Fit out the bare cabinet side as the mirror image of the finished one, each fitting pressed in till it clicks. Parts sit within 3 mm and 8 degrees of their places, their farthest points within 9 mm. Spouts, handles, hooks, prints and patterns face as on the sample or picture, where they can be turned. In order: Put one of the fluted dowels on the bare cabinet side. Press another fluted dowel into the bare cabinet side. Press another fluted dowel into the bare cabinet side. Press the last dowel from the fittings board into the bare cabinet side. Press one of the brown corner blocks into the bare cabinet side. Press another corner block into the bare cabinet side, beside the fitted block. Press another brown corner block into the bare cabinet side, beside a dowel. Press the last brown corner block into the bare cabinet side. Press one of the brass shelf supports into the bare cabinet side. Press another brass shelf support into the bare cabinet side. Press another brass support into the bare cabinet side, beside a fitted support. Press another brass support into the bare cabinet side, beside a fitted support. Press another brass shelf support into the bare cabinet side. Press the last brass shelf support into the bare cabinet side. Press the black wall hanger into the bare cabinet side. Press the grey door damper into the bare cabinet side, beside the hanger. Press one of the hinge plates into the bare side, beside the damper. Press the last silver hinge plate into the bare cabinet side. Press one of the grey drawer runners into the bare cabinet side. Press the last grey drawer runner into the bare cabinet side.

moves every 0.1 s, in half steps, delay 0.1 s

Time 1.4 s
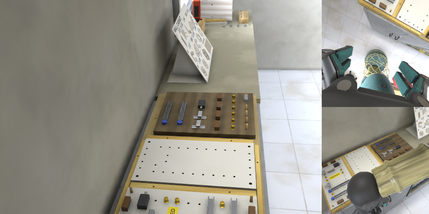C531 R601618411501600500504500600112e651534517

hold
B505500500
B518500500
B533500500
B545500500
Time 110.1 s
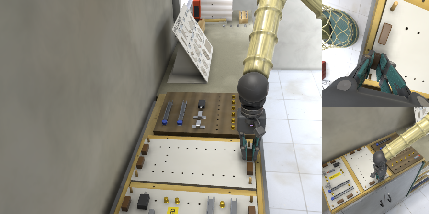C531 R555682468501600500402501518023e601564561

R502500499
R502498499
R500488500
R500474500
R501466504
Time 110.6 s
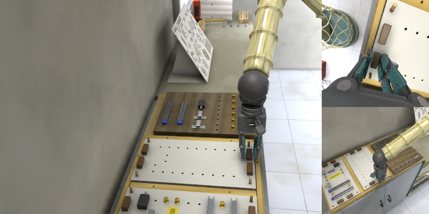C531 R555680468501600500402501518025e602564562

R498466511e517496520
R494472529e519504533
R490482547e525508544
R486490565e529514553
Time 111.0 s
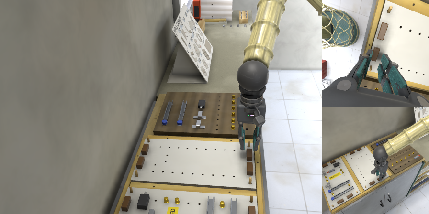C531 R554673471501600500402501518025e606563566

R485496578e532518561
R485500583e533522562
R485502583e533524558
R485506573e530522550
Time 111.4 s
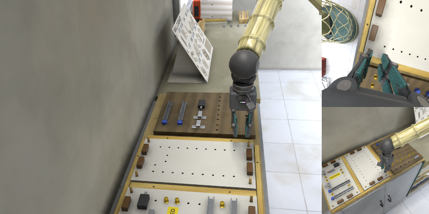C531 R551672487501600499402501517025e613567579

R488508561e524520539
R490510544e515516527
R493512530
R497514517
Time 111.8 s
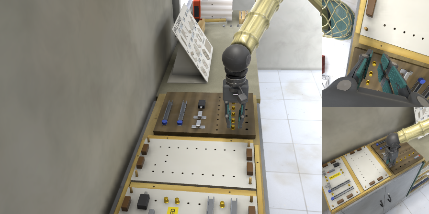C531 R548674501501600499402501517025e619572588

R499512506
R500506500
hold
hold
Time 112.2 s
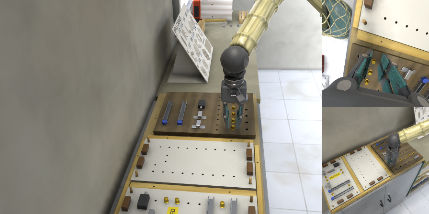C531 R548676504501600499402501518025e619573590

R500508500500502500500
R502520499
R502524499
R499522498
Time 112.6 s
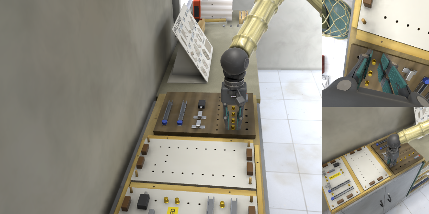C531 R548678504501600500402501518025e618573589

R500516500
R502510499
R502504499
hold
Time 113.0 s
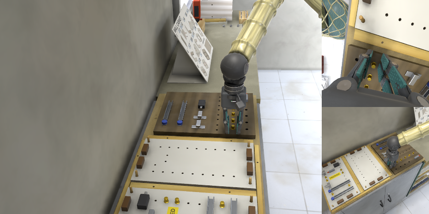C531 R548682504501600500402501518025e617574589

R499500498500500500474
hold
hold
R502500499
